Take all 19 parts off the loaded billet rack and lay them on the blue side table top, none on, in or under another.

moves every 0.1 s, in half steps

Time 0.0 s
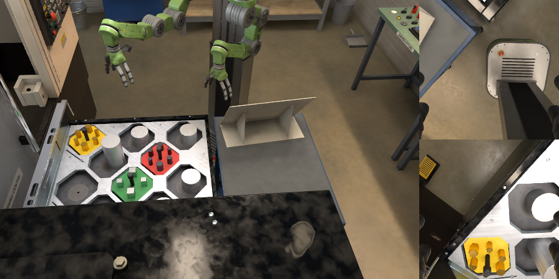C548 R394757592500600500572500431126t518426647i518574647m482574647r482426647e433722652 L517791610500600500428500569126t518574647i518426647m482426647r482574647e562757667

R500498502 L500500502t500499500i500501500m500501500r500499500
R491502512498500500500t500506500i500494500m500494500r500506500 L492500492496510500500t500494500i500506500m500506500r500494500
R476508531494502500500t500512500i500489500m500489500r500511500e491514526 L479498477492528498500t500488500i500512500m500512500r500488500
R457516554488504501500t500511500i500489500m500489500r500511500e488522549 L460498458486550497500t500489500i500512500m500512500r500488500
R438522575484504501500t500509499i500489499m500489499r500510499e485526567 L441496443482570497500t500491500i500511500m500511500r500489500
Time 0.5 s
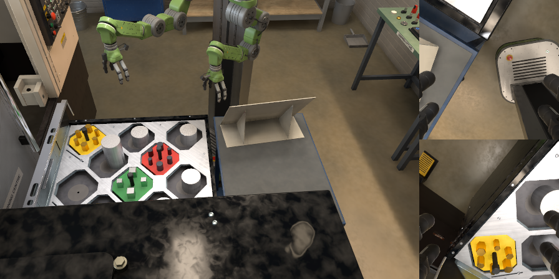C548 R387759599500600494571496430109t518438647i518562647m482562647r482438647e432724658 L511792603500600493449506586107t518562647i518439647m482439647r482561647e560760661

R430526590484506503500t500506500i500489500m500489500r500511500e486532575 L425494440478580495500t500494500i500511500m500511500r500489500e457530434
R435524595484506503500t500505500i500489500m500489500r500511500e494516542 L417490444478584493500t500495500i500511500m500511500r500489500e453526436
R441524597484506505500t500505500i500488500m500488500r500512500e496506540 L411490450478584491500t500495500i500511500m500511500r500489500e451522442
R447524601484506507500t500507500i500489500m500489500r500511500e500504542 L406490457478584491500t500493500i500511500m500511500r500489500e449516449
R455524604487506511500t500508500i500489500m500489500r500511500e506506542 L400488467478584491500t500492500i500511500m500511500r500489500e450508457
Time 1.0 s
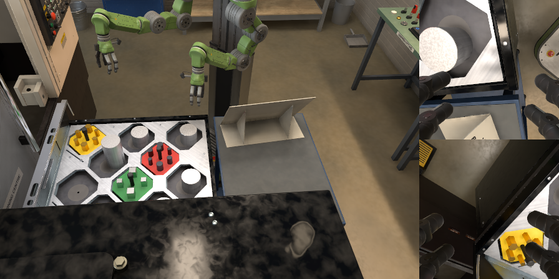C548 R371766624495598481568489427082t518447647i518545647m482545647r482454647e431731678 L486790589496597475523525594082t518552647i518454647m482454647r482545647e546766645

R461524606487506511500t500508500i500488500m500488500r500512500e512506539 L399488475477582489500t500491500i500512500m500512500r500488500e446508463
R467522606489508513500t500509500i500488500m500488500r500512500 L395488485475582487500t500491500i500512500m500512500r500488500
R473522607491508512500t500509500i500489500m500489500r500511500 L392488494475582487500t500491500i500511500m500511500r500489500
R479522607493506512500t500509500i500495500m500495500r500505500 L388486504477582487500t500492500i500505500m500505500r500495500
R483522607495506512500t500510500i500496500m500496500r500504500 L387486514477582485500t500490500i500504500m500504500r500496500
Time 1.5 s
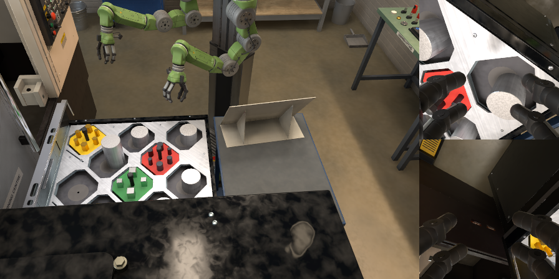C548 R362772653483594472564489424055t518461647i518532647m482532647r482468647e439738696 L457786587484592463583533545054t518539647i518468647m482468647r482532647e530768636

R491522607497508512500t500501499i500497499m500497499r500503499 L389488524477580483500t500499499i500503499m500503499r500497499
R499522606499508510500t500510498i500483496m500483496r500518496 L390488534477578483500t500490498i500517496m500517496r500483496
R505522606499506510500t500503500i500499500m500499500r500501500 L390488544475578483500t500497500i500501500m500501500r500499500
R511522604501506512500t500504501i500503501m500503501 L392490552475578483500t500496501i500497501m500497501r500503501
R519524601503508512500t500501501 L395492563475578481500t500499501
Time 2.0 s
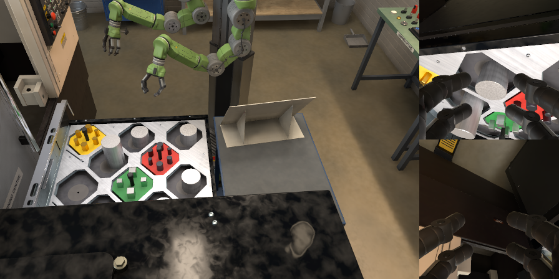C548 R363778681471591471560494420043t518468647i518528646m482528646r482473646e452746707 L427784598472587459595518473043t518532647i518473647m482473647r482527647e512768635

R527526601505508510500 L400492573477578481500
R528522587506508508500 L415494570479568483500
R525516565 L439496557485552487500
R518510537504504502500 L464498538492532492500
R509504514 L487500517496514498500
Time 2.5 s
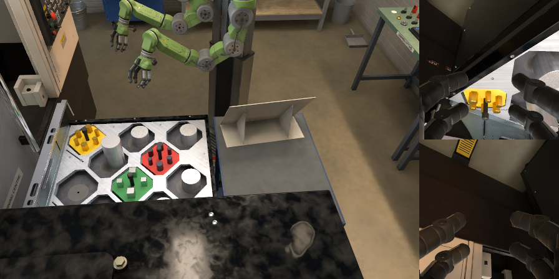C548 R368783698465590476556500417044t518469647i518530647m482530647r482471647e463750710 L409783613464585461573499431044t518530647i518470647m482470647r482530647e501764639

hold
hold
hold
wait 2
R504498502 L504496500
L506496500
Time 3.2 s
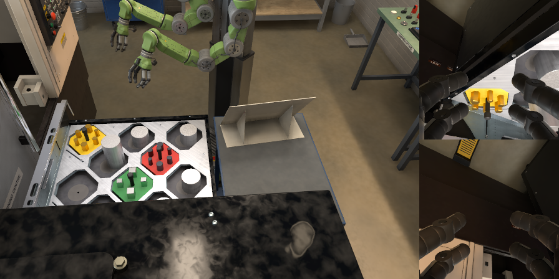C548 R368783698465591476556500417044t518470647i518530647m482530647r482471647e463750710 L409783612464585461572499431044t518530647i518470647m482470647r482530647e501764640

hold
hold
R504498500
Re500506500
Re492520500 Le498500500
hold
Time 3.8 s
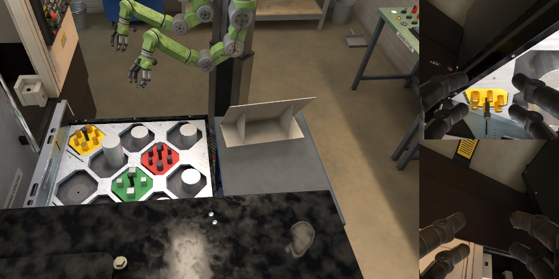C548 R368783698465591476556500417044t518470647i518530647m482530647r482471647e463752710 L409783612464585461572500431044t518530647i518470647m482470647r482530647e501765640

hold
hold
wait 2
B501499502
B502496509
B505492520
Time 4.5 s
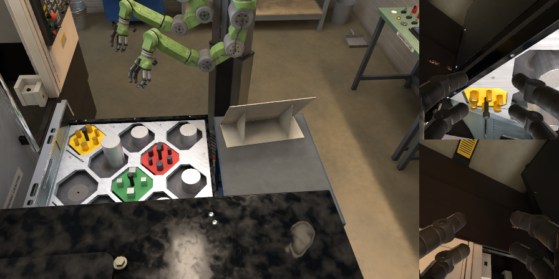C548 R368783697465591476557500418044t518470647i518530647m482530647r482471647e462752710 L410782611464585461573500432044t518530647i518470647m482470647r482530647e501764640

B508487531
B512482542
B515478551
B517475560
B519472567
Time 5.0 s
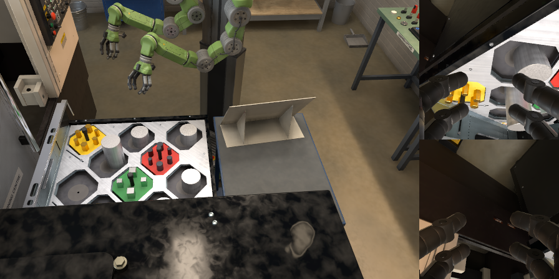C548 R357783674470591471569500428044t518470647i518530647m482530647r482471647e447752702 L412782596471585456583500445044t518530647i518470647m482470647r482530647e498764639

B520470573
B522469577
B523468579
B523467580
B523467580
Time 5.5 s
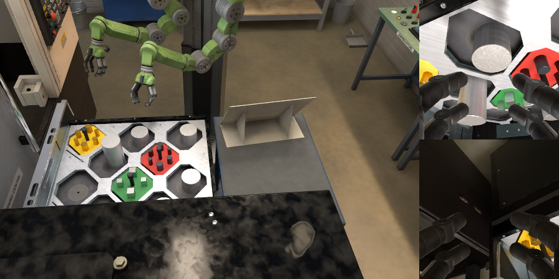C548 R347783630479591463587500450044t518470647i518530647m482530647r482471647e427752683 L423782572485585449595500470044t518530647i518470647m482470647r482530647e493764636

L502500501 B522468577
B521470573
B519473567
B517475560
B514478552
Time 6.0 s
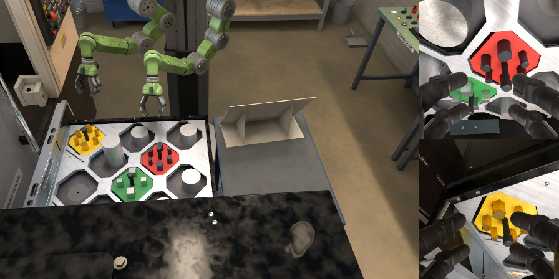C548 R350783589489591459597500475044t518470647i518530647m482530647r482471647e413752661 L438783552498585447600500496044t518530647i518470647m482470647r482530647e489764633

B512482543
B509487533
B506491521
B502496509
hold
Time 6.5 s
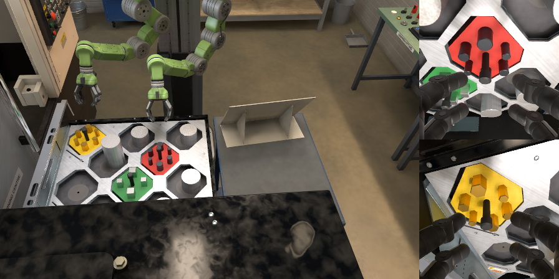C548 R354783573494591458599500485044t518470647i518530647m482530647r482471647e410752651 L445783545504585447600500507044t518530647i518470647m482470647r482530647e488764631

hold
hold
hold
hold
E494499
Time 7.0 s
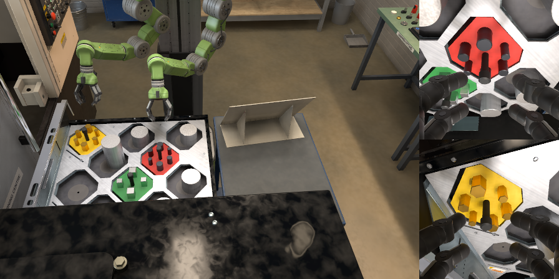C548 R354783573494591458599500485044t518470647i518530647m482530647r482471647e410752651 L445783546504585447600500506044t518530647i518470647m482470647r482530647e487764631

E473497
E441493
E410489
E393486
E395486
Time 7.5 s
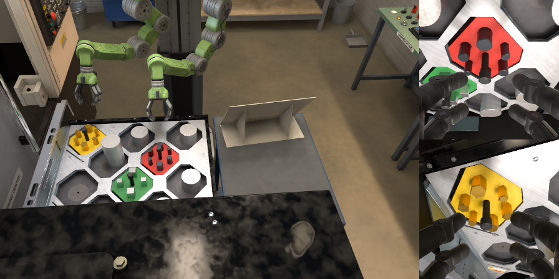C548 R354783573494591458599500485044t518470647i518530647m482530647r482471647e410752651 L446783546504585447600500506044t518530647i518470647m482470647r482530647e487764631

E418489
E451494
hold
hold
hold
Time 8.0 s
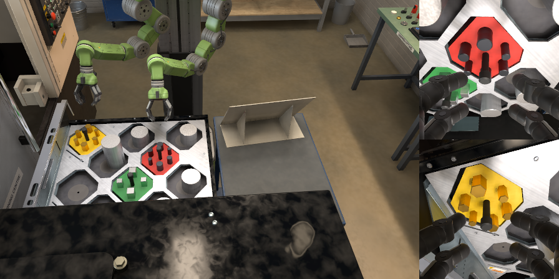C548 R354783573494591458599500485044t518470647i518530647m482530647r482471647e410752651 L445783545504585447600500506044t518530647i518470647m482470647r482530647e487764631

hold
hold
hold
R498510489t500505500i500495500m500495500r500505500 L502510490t500495500i500505500m500505500r500495500
R494522475e485522481 L500524476e499498494
R489540456t500505500i500495500m500495500r500505500e488518486 L498544455t500495500i500505500m500505500r500495500e496500479
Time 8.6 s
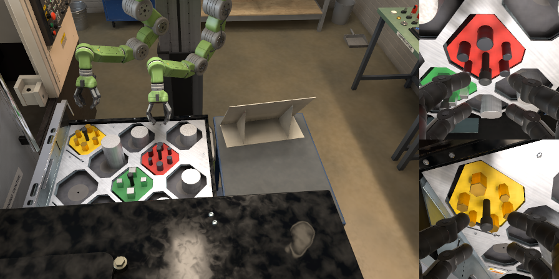C548 R353786570494591458599500485036t518474647i518526647m482526647r482474647e408754649 L445786542504585447600499507036t518526647i518474647m482474647r482526647e487764630

R484556440t500504499i500494499m500494499r500506499 L495558438t500492498i500512497m500512497r500488497
R484566430500498500500t500511497i500484495m500484495r500516495 L496566428t500498500i500501500m500501500r500499500
R484566430t500501500i500499500m500499500r500499500 L501566427
R489566435i500504501m500504501r500496501 L506562432498500502500
R494560442 L507556438
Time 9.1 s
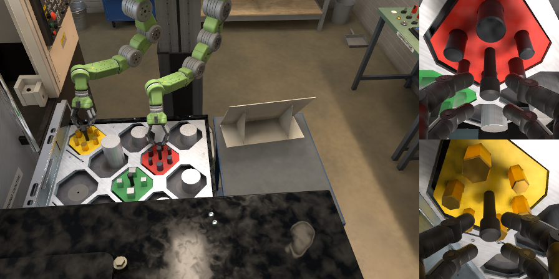C548 R349804551495591459599499486028t518477646i518521646m482521646r482478646e400757638 L444804523504585448600499507031t518523647i518476647m482476647r482524647e485762620

R498546455 L508544453t500501500
R499528471 L505528470
R500512488e496512489 L504512489e499494492
L502502498
hold
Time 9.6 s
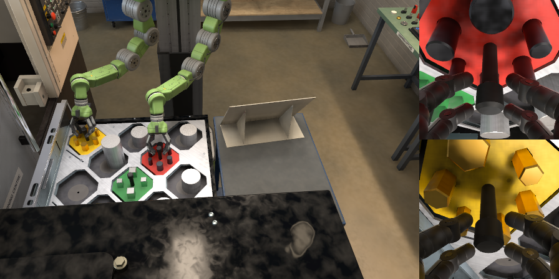C548 R348810545494591458599500486031t518477646i518524646m482524646r482476646e398760633 L445809517504585447600500507032t518524647i518476647m482476647r482524647e484759615

hold
R500500502t500502500i500498500m500498500r500502500 Lt500497500i500503500m500503500r500497500
Rt500508500i500492500m500492500r500508500 L502500502t500491500i500509500m500509500r500491500
Rt500511500i500488500m500488500r500511500 Lt500488500i500512500m500512500r500488500
Rt500510500i500489500m500489500r500511500 L502498502t500497499i500505499m500505499r500495499
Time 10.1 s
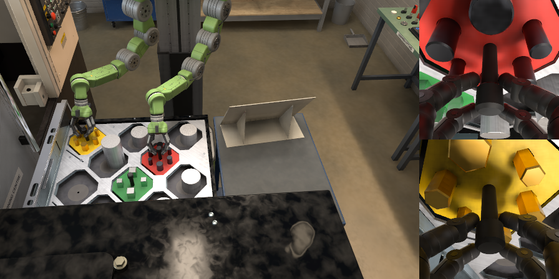C548 R348810545494591458599500486016t518485647i518517647m482516647r482484647e398760633 L445810517504585447600500507015t518515647i518484647m482485647r482515647e484760615

R504496503t500508497i500488496m500488496r500512496 L502496502t500486494i500520491m500520491r500480491
Rt500519490i500472485m500474486r500526486 L502494502t500476487i500534480m500533480r500467480
Rt500529482i500459472m500464474r500536474 L502496502t500468480i500543470m500540471r500460471
Rt500530481i500459471m500469477r500531477 Lt500470481i500541471m500532477r500468477
Rt500532480i500457469m500467476r500533476 Lt500469481i500542471m500533477r500467477
Ri500457470 Lt500470482m500532477r500468477
Rt500531481
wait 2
R502486502 L502488502
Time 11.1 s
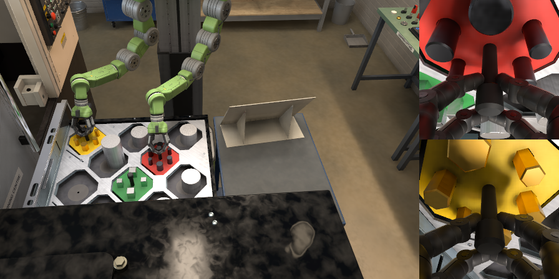C548 R348811545494591458599500486011t518487645i518514646m482505642r482495642e398760634 L445810517504585447600500507009t519513645i518487645m482495642r482505642e484760616

R502474502 L502478502
R502456502 L502460502
R501432504 L502440502
R501400506i500456469 L501412504
R504368513 L503396509t499471482i500541469m500533476r500467476
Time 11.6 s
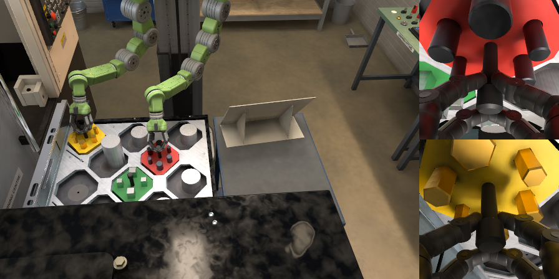C548 R348803544495591458599499486011t519488645i518514646m482505642r482495642e398758634 L445803516504585447600499507002t520508644i518490646m482495642r482505642e484759616

R504362513 L504378513
R503370509 L502378513
R503384507 L501386506
R501382504 L501396504
R503380505 L503396505500498500500
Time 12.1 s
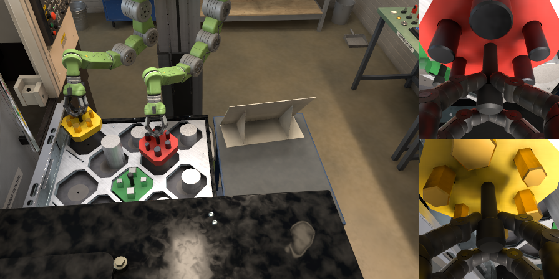C548 R348775545494591458599500486011t519487646i518514647m482505642r482495642e395748630 L445778517504585447600500507002t520508644i518490646m482495642r482505642e482751612

R509380506 L505394505
R528388503 L519406505
R553406499 L536428502
R579426491 L553456499
R592442486 L560472494
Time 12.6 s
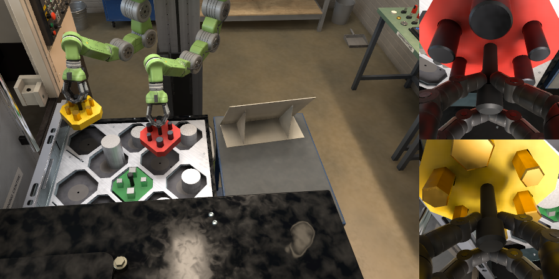C548 R357754543494590458599500486011t519487646i518514647m482505642r482495642e396738625 L450762515504585447600500507002t521508644i518490646m482495642r482505642e483745609

R596452484 L564482495
R594454484 L562484495500502500500
R592454486 L560482496
R589454489 L557480498
R591454490 L559482500
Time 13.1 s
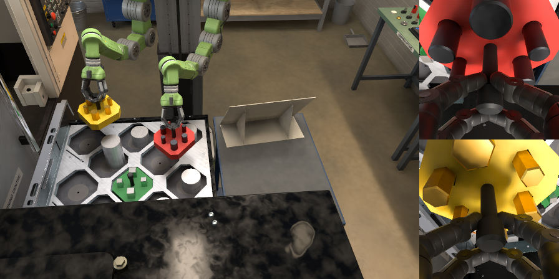C548 R381746535494590458599500486011t519487646i518514647m482505642r482495642e404735622 L466762510504585447600500506002t520508644i518490646m482495642r482505642e490746608

R593452490500502500500 L561484500
R595454488 L561482498
R593456488 L562482497
R592456488 L562484497
R592456488 L559484498
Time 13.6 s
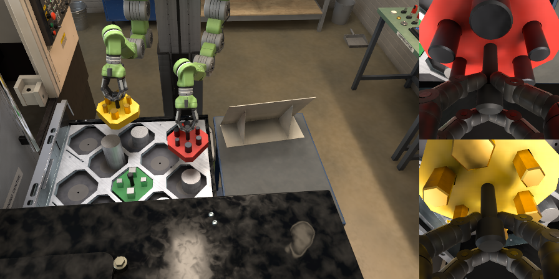C548 R405738529493590458599500485011t519487646i518514647m482505642r482495642e413730616 L482762507504585447600500506002t520508644i518490646m482495642r482505642e498747606

R591454490 L557482498
R591454490 L557480498
R591452490 L559480500
R589454489 L559482500
R585454490 L555484499
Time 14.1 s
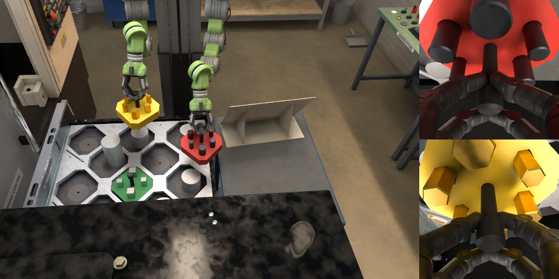C548 R429731522493590458599500485011t519487646i518514647m482505642r482495642e423723609 L497762503504585447600500506002t521508644i518490646m482495642r482505642e505747604

R576458493 L549484500500502500500
R555464499 L536482504
R533470506 L521480506
R510476510 L507480509
R498482512 Le501508484
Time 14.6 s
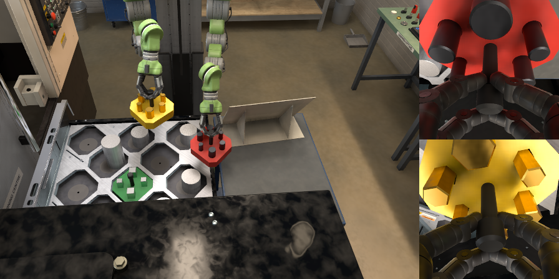C548 R442726519493590458599500485011t519488646i518514647m482505642r482495642e430718605 L506762501503585447600500505002t520508644i518490646m482495642r482505642e509747603

hold
hold
hold
hold
B499503499
